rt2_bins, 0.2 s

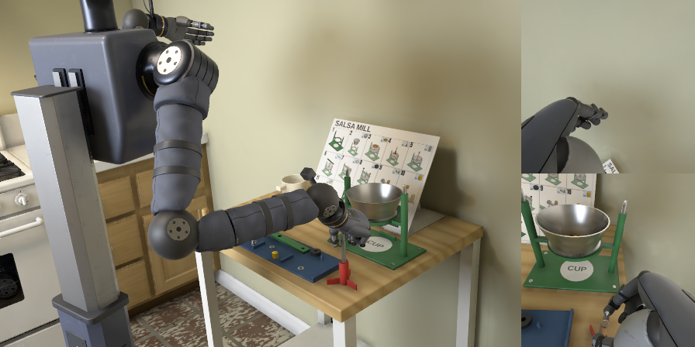R 310 -437 118, 25 40 -88, 84 -54 -1, 13, tips 15 28 125, 15 69 125, 6 44 74, -10 40 66, -22 39 60. L 516 115 611, 59 -79 -19, -77 -62 16, 96, tips 15 12 123, 21 -106 124, 4 -106 125, -13 -107 122, -28 -104 102. Base. Camera -670 -989 693, 74 59 -33, 60 -80 -8

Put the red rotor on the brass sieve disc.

0 128 128 126 128 128 128 238 128 130 128 128 125 128 128 128 128 128 128 128 128 128 128 128 128 128 128 128 128 0 128 128 128 128 128 128 128 128 128 128 128 128 128 128 128 128 128 128
